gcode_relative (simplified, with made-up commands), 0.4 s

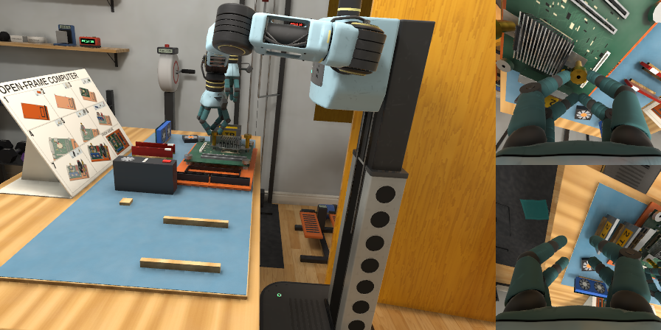R 399 -323 168, 0 1 -100, -34 94 1, 30, tips 19 -23 131, 19 23 131, -19 23 131, -19 -23 131. L 430 -83 100, 4 -8 -100, 88 47 0, 19, tips 19 18 131, 19 -17 131, -19 -6 127, -19 7 127. Base. Camera 289 1030 396, 1 -94 -35, -100 -4 6

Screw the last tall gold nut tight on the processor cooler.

T2 G91 G1 X-14.4 Y2.2 Z0.1 A0.1 B0.0 C-48.0 S4.4
T2 M100 (thumb) 0.1 4.7 1.6
T2 M100 (index) 0.0 -7.0 3.1
T2 M100 (middle) 0.0 -0.8 1.1
T2 M100 (ring) 0.0 1.2 1.0
